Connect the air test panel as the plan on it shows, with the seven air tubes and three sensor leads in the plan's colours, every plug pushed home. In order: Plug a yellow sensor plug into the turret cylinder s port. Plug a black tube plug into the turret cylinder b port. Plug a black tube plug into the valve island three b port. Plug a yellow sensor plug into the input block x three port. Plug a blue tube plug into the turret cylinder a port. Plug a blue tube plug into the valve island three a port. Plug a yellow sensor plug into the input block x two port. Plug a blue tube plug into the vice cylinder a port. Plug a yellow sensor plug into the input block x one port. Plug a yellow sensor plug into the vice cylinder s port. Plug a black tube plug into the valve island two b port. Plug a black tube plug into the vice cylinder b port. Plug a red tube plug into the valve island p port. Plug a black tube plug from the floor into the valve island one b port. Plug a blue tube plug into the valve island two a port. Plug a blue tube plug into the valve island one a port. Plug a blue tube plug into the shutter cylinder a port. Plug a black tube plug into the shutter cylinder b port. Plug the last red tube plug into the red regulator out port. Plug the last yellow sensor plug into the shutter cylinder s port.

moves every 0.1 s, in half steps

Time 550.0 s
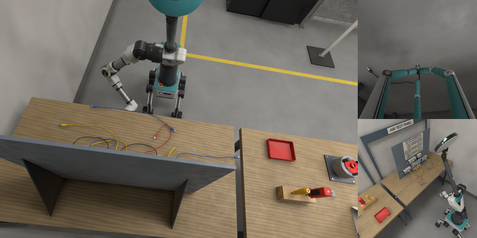C562 R436952430489594467567483428020t500492699i510507697m475515699e401836517

R568384514
R568384512
R568384514
R568382514e491490492
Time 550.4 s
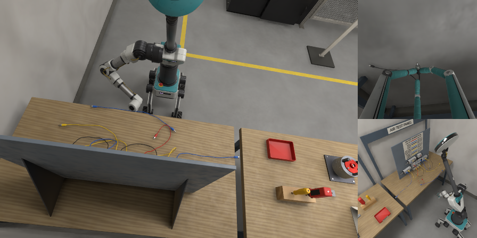C562 R446935432489594467567483428020t500492699i510507697m475515699e398833519

R568382514
R568382512
R570384513
R568384512
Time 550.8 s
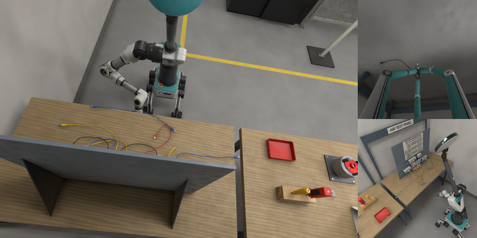C562 R458915434489594467567483428020t500492699i510507697m475515699e399833517

R568384512
R568386512e534534465
R562396511
R555410509500500500500e557550480
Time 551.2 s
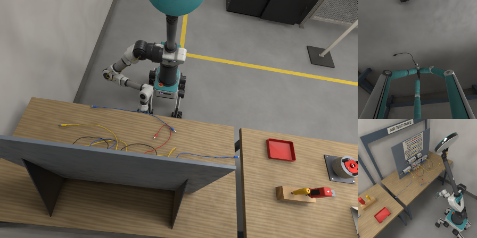C562 R471894436489594467567482428020t500492699i510507697m475515699e404839512

R545432504e592572522
R528456504e620582561
R512476505e599562561
hold
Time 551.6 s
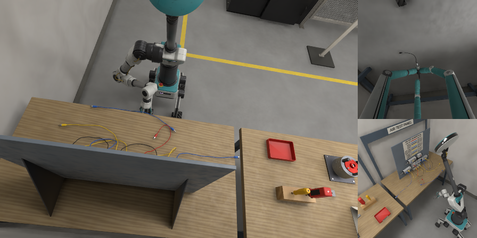C562 R475886437490594467567482428020t500492699i510507697m475515699e421851519

hold
R501496502
hold
hold
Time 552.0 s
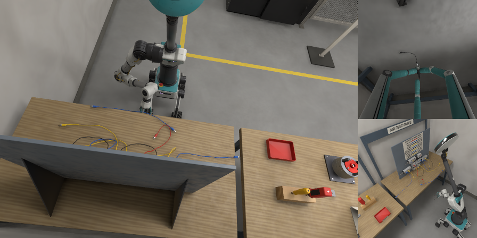C562 R475886437489594467567483428020t500492699i510507697m475515699e423852520

hold
hold
hold
hold
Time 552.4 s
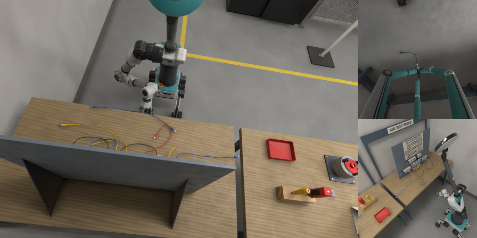C562 R475886437489594467567483428020t500492699i510507697m475515699e423852520

hold
hold
hold
hold
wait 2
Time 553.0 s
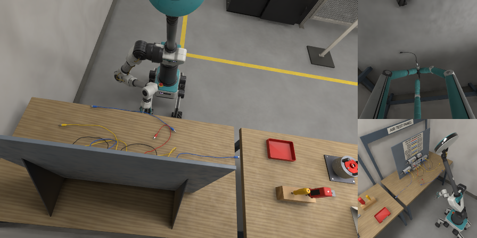C562 R475886437489594467567482428020t500492699i510507697m475515699e423852520

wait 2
R500490500e502494501
R502482499e507490504
R502472499e510480505
R502466499e508472506
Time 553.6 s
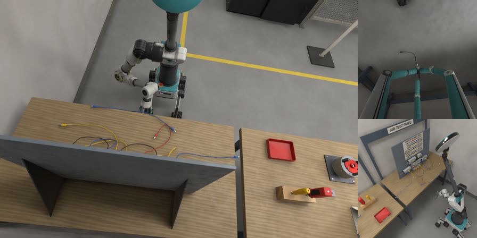C562 R475884437489594467567482428020t500492699i510507697m475515699e425851520

R500458500498500501500e506464507
R500452500e506458507
R502444499e507454504
R502436499e509450502
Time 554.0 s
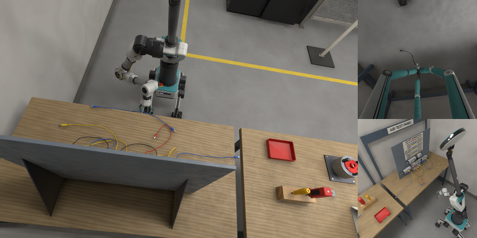C562 R475876437489594466567482428020t500492699i510507697m475515699e426844521

R502434501e507448502
R501438502e505446503
R501440502e503446503
R500444500e504446505
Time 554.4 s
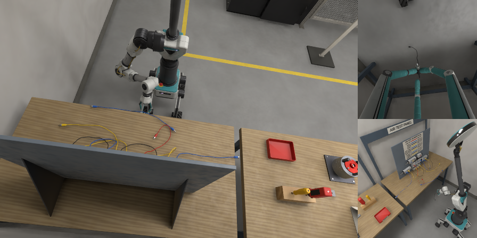C562 R475865437489593466567482428020t500492699i510507697m475515699e427835522

R500444500e504444505
R500444500e502444508
R502444501498500501500e502442506
R502446501e500444508
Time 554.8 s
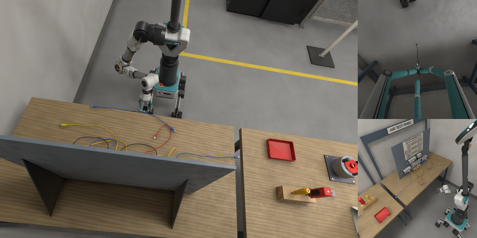C562 R475856436489593466567482428020t500492699i511507697m475515699e428826523

R502450501e500444508
R502448501e502444506
R502448501e502444506
R502446501e502444506
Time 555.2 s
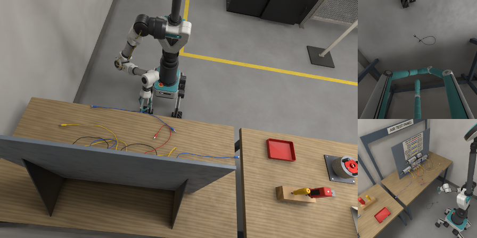C562 R475847436489593466567481428014t500496698i507503696m475515699e429816524

R501448502e502444506
R501448502e502444506
R501450502e502444506
R501450502e502444506
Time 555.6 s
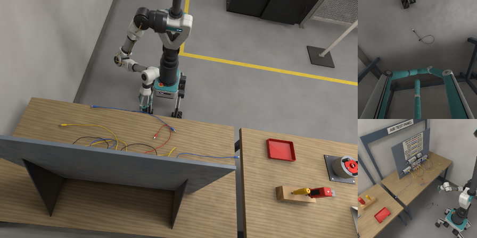C562 R475838437489593466567481428014t500496698i507503696m475515699e429807525

R501450502e502446506
R502448501500500500500e503446503
R502448501e503446503
R502448501e501446504
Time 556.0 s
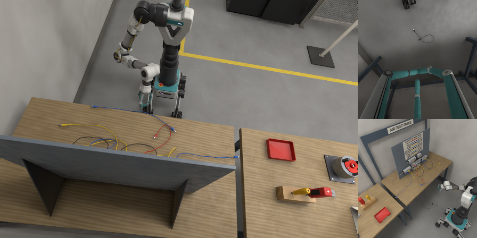C562 R475830437489593466567482428014t500496698i507503696m475515699e430798526

R501450502e502446506
R501450502e502446506
R501448502502500499500e501446504
R502448501e501446504
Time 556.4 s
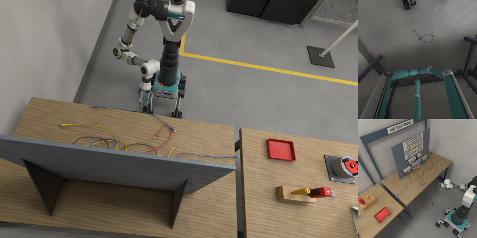C562 R475821437489593466567482428014t500496698i507503696m475515699e430789526

R502450501e501444504
R502450501e500444506
R501448504e500444506
R501448504e500446506
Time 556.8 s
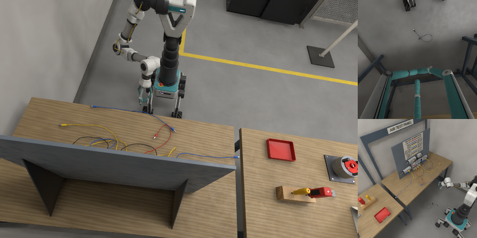C562 R475813437489594467567482428014t500496698i507503696m475515699e431779527

R503448503e501446504
R502450501e501446504
R502448501e501446504
R501448502e501446504
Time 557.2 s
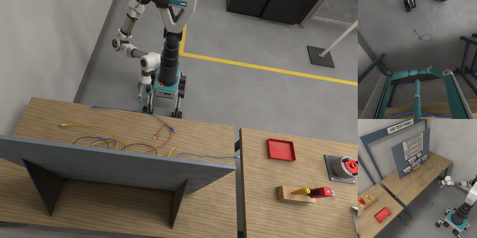C562 R475804437489594467567482428014t500496698i507503696m475515699e431770528

R502448501e501446504
R502450501e501446504
R502448501e501446504
R502448501e501446504
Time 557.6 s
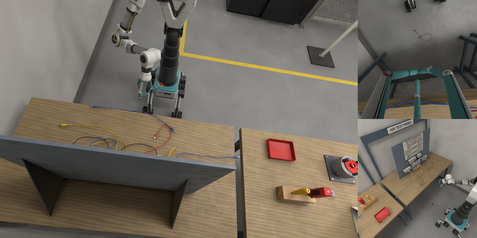C562 R475796437489594467567482428014t500496698i507503696m475515699e432761528

R501450502e501446504
R501456502502500499500e500448506
R501464504e500452506
R503472503e500462506
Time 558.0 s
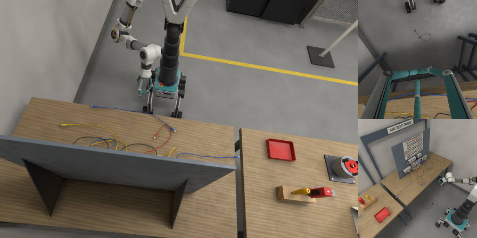C562 R475788437489594467567483428014t500496698i507503696m475515699e432752529

R502480501e499476504
R502488501
hold
hold
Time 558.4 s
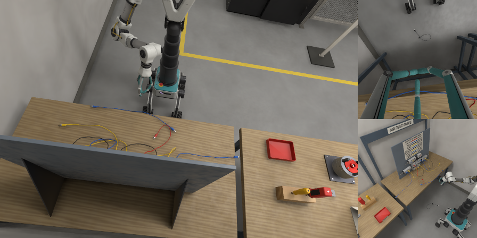C562 R475787437489594468567483428014t500496698i507503696m475515699e433749530

hold
R502498501
R502504501e498506501
R501512502e499516502
R501522502e501526502
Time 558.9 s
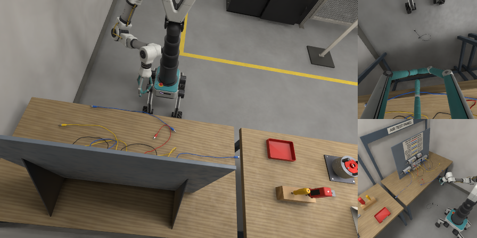C562 R475788437489594468567483428014t500496698i507503696m475515699e433751530

R501530502e500534500
R502538501e500542500
R502544501e500548500
R502552501e498552501
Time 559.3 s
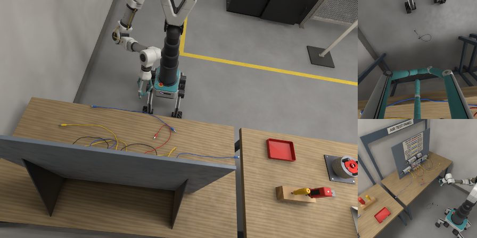C562 R475795437489594468567483428014t500496698i507503696m475515699e433758530

R502558501e499556502
R501564502e499558504
R501562502e499558502
R502558501e498558501
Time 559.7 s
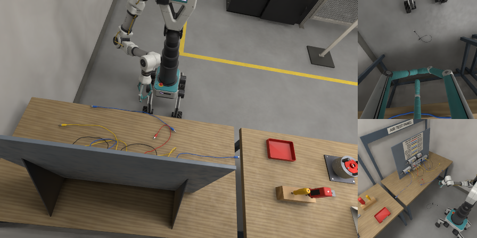C562 R475805437489594468567483428014t500496698i507503696m475515699e433768530

R502552501501500502500e498556499
R502548501e499554496
R502548501e498554499
R501550504e498554501
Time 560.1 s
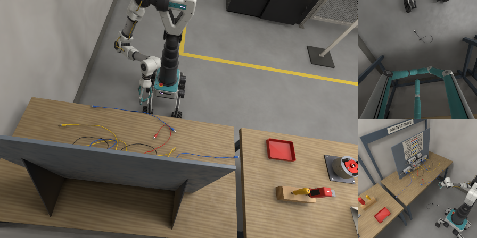C562 R475815437489594468567483428014t500496698i507503696m475515699e433777530

R501550504e496554501
R501552502e496554501
R502550501e498554499
R502550501e498554499
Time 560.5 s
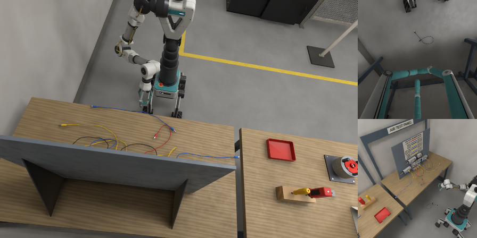C562 R475825438489594468567484428014t500496698i507503696m475515699e433787530

R502548501e498554499
R501548502e498554499
R501548502e498554499
R501548502502500499500e497554497
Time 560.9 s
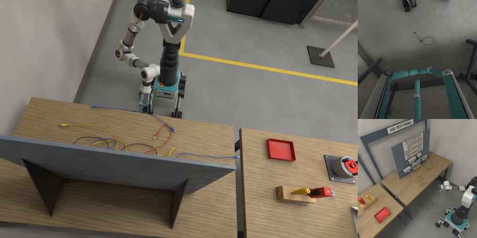C562 R475834438489594468567484428014t500496698i507503696m475515699e433796529

R502548501e497554497
R502548501e497554497
R502552501e498554501
R502548501e498554499
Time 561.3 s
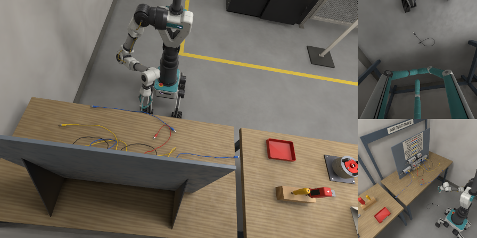C562 R475843438489594469567484427014t500496698i507503696m475515699e433806529

R502550501e498554501
R501548502e498554499
R501550502e498554499
R501546502e498554499
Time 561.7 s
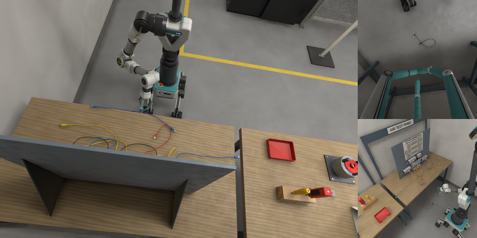C562 R475852438489594469567484427014t500496698i507503696m475515699e433815529

R502548501e498554499
R502548501e499554498
R502548501e498554499
R501548502e498554499
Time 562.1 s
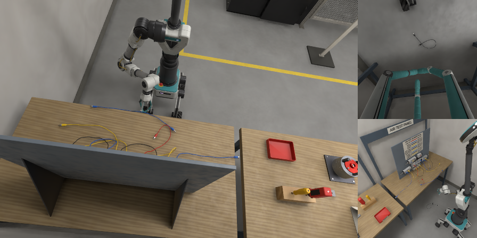C562 R475859438489594469567484427014t500496698i507503696m475515699e433825528

R501548502e498554499
R501548502e499554498
R502546501e501554498
R502546501e501554498
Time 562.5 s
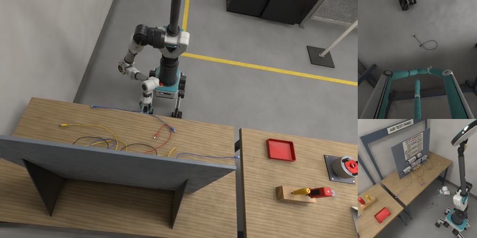C562 R475869438489595469567484427014t500496698i507503696m475515699e433834528

R502546499e501554498
R500546500e499554498
R500548500e500554500
R500546500498500501500e502554499
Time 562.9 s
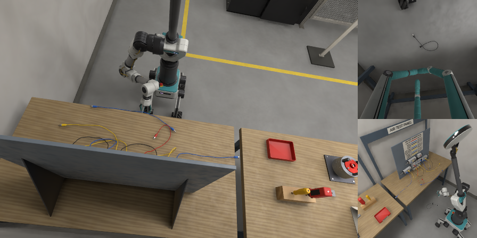C562 R475878438489594469567484427014t500496698i507503696m475515699e433843528

R502544499e504554499
R502540499e504554499
R502532499e505552496
R502524499498500501500e506540498
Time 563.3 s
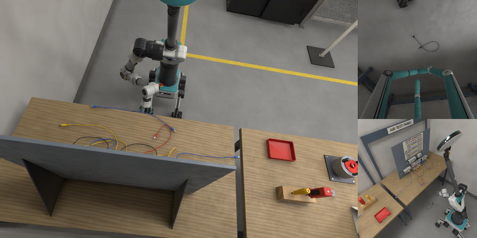C562 R475884438489594468567483428014t500496698i507503696m475515699e434853527

R502516499e506528500
R502508499e505516503
hold
hold
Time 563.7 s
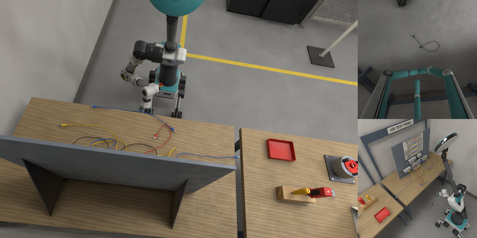C562 R475886437489594468567483428014t500496698i507503696m475515699e435857527

hold
hold
B505506500
B515516500
R504500499 B526528500
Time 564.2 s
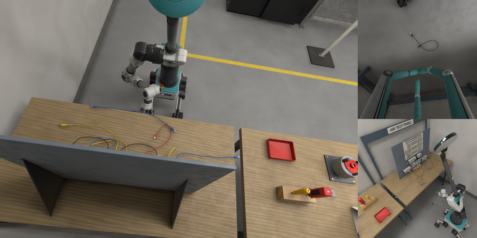C562 R478886433490594468567483428014t500496698i507503696m475515699e438857524

B534536500
B537539500
B536537500
B530530500
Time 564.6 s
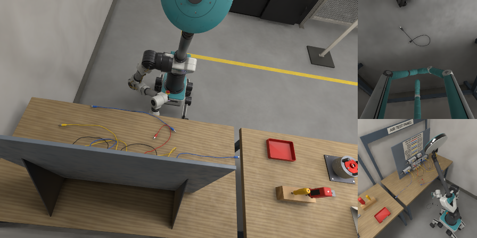C562 R492886418489594468567483428014t500496698i507503696m475515699e453857507

B520520501
B509508501
hold
hold
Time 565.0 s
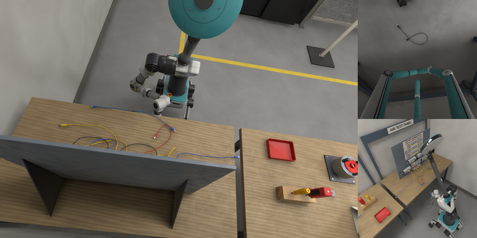C562 R496886412489594468567483428014t500496698i507503696m475515699e457857502

hold
hold
hold
hold
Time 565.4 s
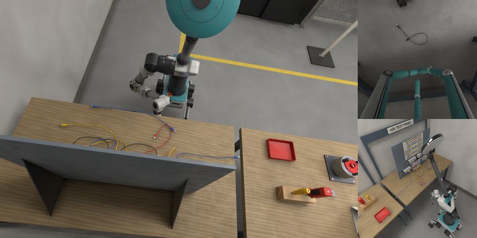C562 R496886412489594468567483428014t500496698i507503696m475515699e457857502

hold
hold
hold
R499512502496506501500t500485502i510507504m509495500
R497530503495514504500
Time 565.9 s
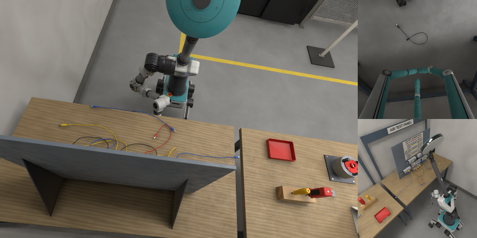C562 R496887412488594467566482427020t500487699i512506698m480512700e457857502

R491556507490524507500
R490574507486530508500
R488590510482536511500
R488594510482540511500
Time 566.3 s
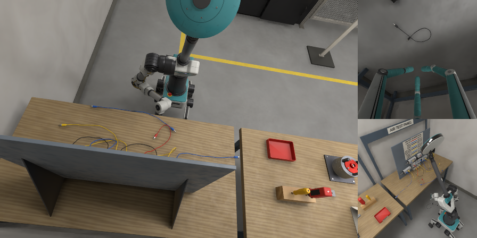C562 R493900413477590463552480417025t500481700i516509699m484510699e459856510

R488598508483540513500
R488598508484540515500e541506521
R488598508484540515500e546510510
R487598506484540517500e553514497
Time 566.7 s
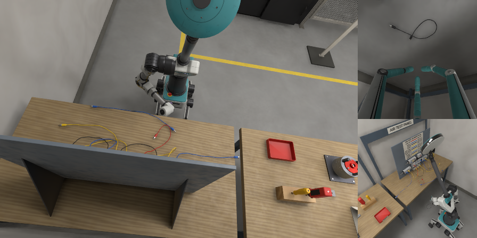C562 R490917414460584463532475409025t500481700i516509699m484510699e467857515

R487598506486540516500e561516487
R487598504488540518500e566518475
R485602504488540518500e569520464
R485610504490540517500e569520451
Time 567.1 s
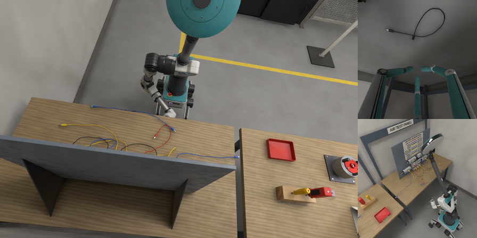C562 R486935415443576469512471405025t500481700i516509699m484510699e478860512

R483620505492536517500e563518443
R481626505494530514500e556516434
R477630507496522509500
R475626507497514505500
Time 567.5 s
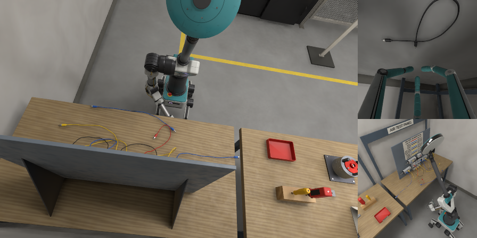C562 R482956416432570477498468405025t500481700i516509699m484510699e489863501

R476614509501508502500
R479598508
R485572506
R489548505
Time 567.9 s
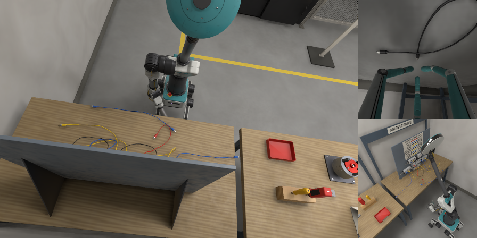C562 R479972417430569479497468405025t500481700i516509699m484510699e494864491

R495524504499500498500
R499510502
R500502500
hold
hold
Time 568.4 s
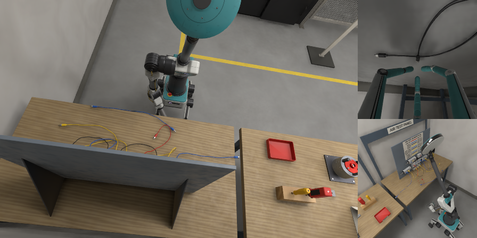C562 R478975417431569479496468405025t500481700i516509699m484510699e494864489

R500498500
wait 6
R501496498
hold
hold
R500498500
hold
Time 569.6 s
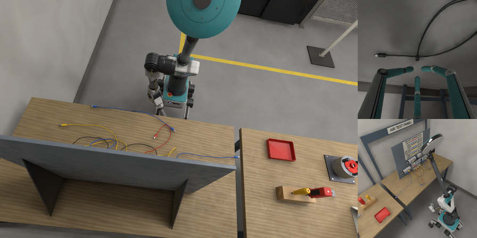C562 R478975417431569479496468405025t500481700i516509699m484510699e494864489

hold
R496512499500502500500t500502500i499499500m501499500
R491530498500506500500t500507498i491495497m509495497
R489550497500508500500t500502500i498499500m502499500
R491560496500508500500t500504499i495497499m505497499
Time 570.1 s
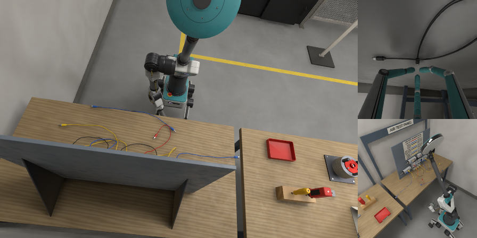C562 R477980417430569481494468406014t500486699i511506698m489506698e497864484

R493550498t500498501i503502502m497502502
R496536499m498501501
R498518501
R498508501
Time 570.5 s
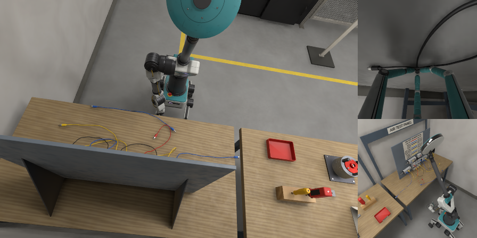C562 R476987417429569482492468406017t500485699i512508699m487508699e504862473

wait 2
Rt500497502i504499501
Rt500496502i504498501
Rt500495502i505498501
hold
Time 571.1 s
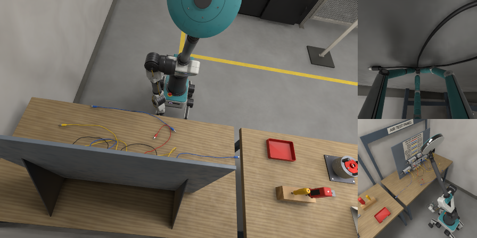C562 R476987417429569483492468406016t500486698i511509699m487508699e504862473

Rt500494502i506497501
Rt500494503
Rt500494503i507497501
Rt500493503
R495506497i508497502
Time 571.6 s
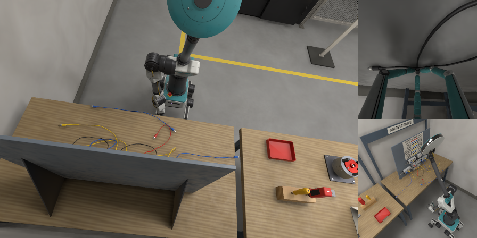C562 R476987417429569483492468406016t500486699i512509699m487508699e504862472

R491506496
R488506495t500492503
Ri509498502
hold
